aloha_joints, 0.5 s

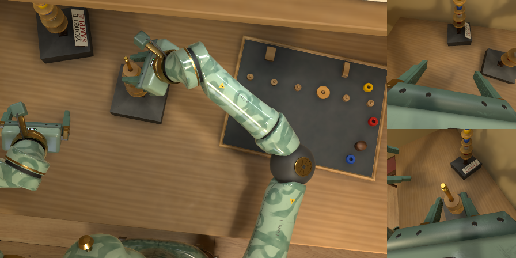R joints 114 19 -71 78 -99 80 -41, 626 49 234, 14 69 -71, 98 -20 0, 44. L joints 149 54 -103 138 117 -117 118, 504 249 217, 64 24 -73, 8 -97 -24, 110. Torso joints 148. Base. Camera 323 -120 1154, 19 2 -98, 10 -100 0
[2.596, 0.950, -1.792, 2.408, 2.044, -2.040, 2.059, 1.00, 1.987, 0.325, -1.245, 1.366, -1.724, 1.402, -0.716, 0.40, 0.148, 0.000, 0.000, 0.000]

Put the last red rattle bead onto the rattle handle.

[2.596, 0.950, -1.792, 2.408, 2.044, -2.040, 2.058, 1.00, 1.936, 0.674, -1.203, 1.590, -1.667, 1.459, -0.795, 0.32, 0.148, 0.000, 0.000, 0.000]
